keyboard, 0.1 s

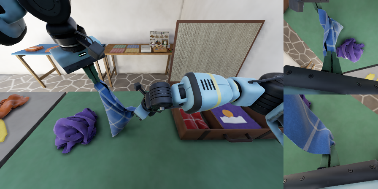R -17 378 300, -37 85 38, 58 -11 81, 2. L -165 180 287, 0 97 24, -73 16 -67, 2. Base. Head 0 41. Camera 1377, 0 66 75, 100 0 0

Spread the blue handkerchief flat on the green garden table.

R> d4 r7 s2 q1 l1 x1 L> a3 f2 s2 k1 e4 j1 z2
